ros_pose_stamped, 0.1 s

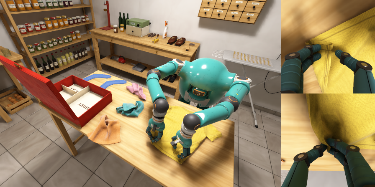R 696 -132 43, 13 1 -99, -8 100 0, 0, tips 0 -9 146, 12 4 146, -12 4 148. L 685 14 33, 5 -1 -100, -54 -84 -2, 31, tips 0 25 145, 12 -24 147, -12 -23 147. Base. Camera 1116 -7 714, -68 -37 -63, -51 86 5
right_pose: {position: {x: 0.6955, y: -0.1319, z: 0.0428}, orientation: {x: -0.041, y: 0.997, z: 0.002, w: 0.067}}
right_gripper: {position: 0.0000}
right_thumb: {thumb_x: 0.0000, thumb_y: -0.0092, thumb_z: 0.1462}
right_index: {index_x: 0.0115, index_y: 0.0040, index_z: 0.1464}
right_middle: {middle_x: -0.0115, middle_y: 0.0041, middle_z: 0.1480}
left_pose: {position: {x: 0.6852, y: 0.0141, z: 0.0327}, orientation: {x: -0.959, y: 0.282, z: -0.026, w: 0.003}}
left_gripper: {position: 0.0312}
left_thumb: {thumb_x: 0.0000, thumb_y: 0.0247, thumb_z: 0.1452}
left_index: {index_x: 0.0115, index_y: -0.0237, index_z: 0.1468}
left_middle: {middle_x: -0.0115, middle_y: -0.0234, middle_z: 0.1467}
base: {forward: 0.0000, left: 0.0000, turn_left: 0.000}

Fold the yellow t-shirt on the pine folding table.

right_pose: {position: {x: 0.6956, y: -0.1320, z: 0.0428}, orientation: {x: -0.040, y: 0.997, z: 0.002, w: 0.067}}
right_thumb: {thumb_x: 0.0000, thumb_y: 0.0204, thumb_z: 0.1280}
right_index: {index_x: 0.0115, index_y: -0.0169, index_z: 0.1350}
right_middle: {middle_x: -0.0115, middle_y: -0.0205, middle_z: 0.1342}
left_pose: {position: {x: 0.6864, y: 0.0158, z: 0.0277}, orientation: {x: -0.958, y: 0.286, z: -0.028, w: 0.007}}
left_gripper: {position: 0.0314}
left_thumb: {thumb_x: 0.0000, thumb_y: 0.0248, thumb_z: 0.1452}
left_index: {index_x: 0.0115, index_y: -0.0241, index_z: 0.1469}
left_middle: {middle_x: -0.0115, middle_y: -0.0244, middle_z: 0.1469}
